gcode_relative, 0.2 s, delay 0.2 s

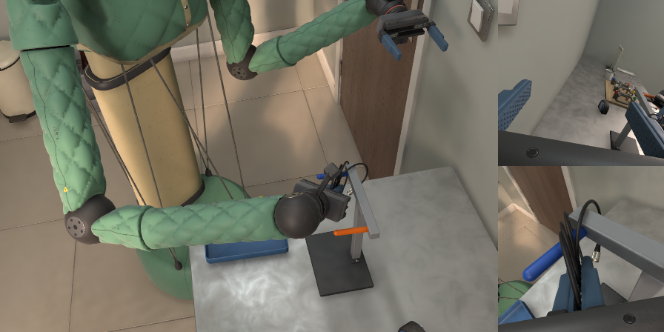R 714 -8 218, -19 81 -55, 97 24 2, 4. L 661 354 359, 88 -47 -7, -47 -88 8, 110. Camera 1167 -603 1171, -52 41 -75, 70 71 -9

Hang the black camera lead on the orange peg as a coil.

T1 G91 G1 X-2.0 Y-2.2 Z1.9 A0.0 B0.1 C2.9 S0.0
